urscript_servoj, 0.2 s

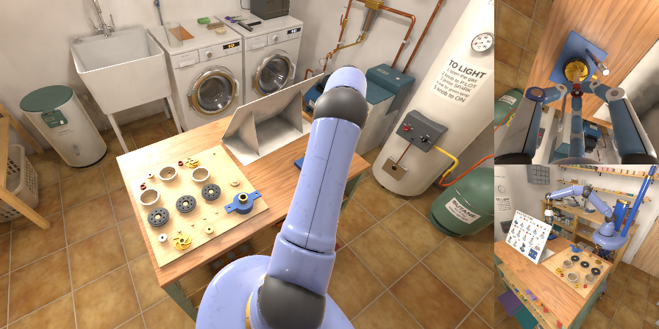R joints 48 50 -4 63 4 68 -54, 446 -451 143, 1 1 -100, 100 4 2, 16, tips 0 -15 146, 14 8 147, -14 8 146. Torso joints 592. Base. Head -29 49. Camera 9 113 754, 58 -32 -75, -48 -88 0
servoj([0.8352, 0.8646, -0.0660, 1.0965, 0.0728, 1.1799, -0.9481])
rq_move(227)
set_thumb([0.000, -0.015, 0.146])
set_index([0.014, 0.008, 0.147])
set_middle([-0.014, 0.008, 0.146])
set_torso([0.592])
set_base([0.000, 0.000, 0.0000])
set_head([-0.4989, 0.8491])

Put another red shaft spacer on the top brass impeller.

servoj([0.8351, 0.8664, -0.0660, 1.0995, 0.0728, 1.1749, -0.9480])
rq_move(253)
set_thumb([0.000, -0.010, 0.144])
set_index([0.005, 0.003, 0.142])
set_middle([-0.007, 0.005, 0.143])
